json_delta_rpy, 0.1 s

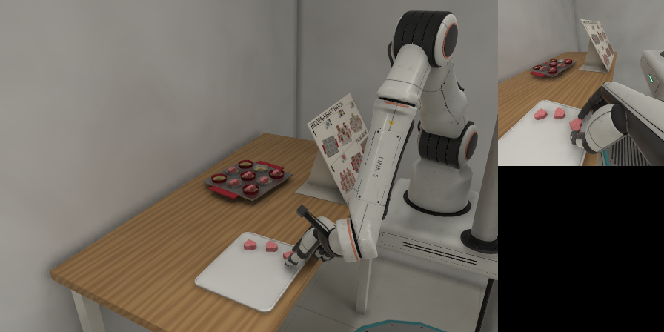R 355 290 895, 63 6 -77, 10 -99 0, 16, tips 22 41 177, 21 94 178, 9 62 100, -14 57 89, -30 56 80. Base. Camera -13 1084 1558, 48 -77 -42, -86 -51 -4

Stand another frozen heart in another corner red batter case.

{"arm": {"position": {"x": 0.4, "y": 0.0, "z": 5.3}, "grip": 0.01}}
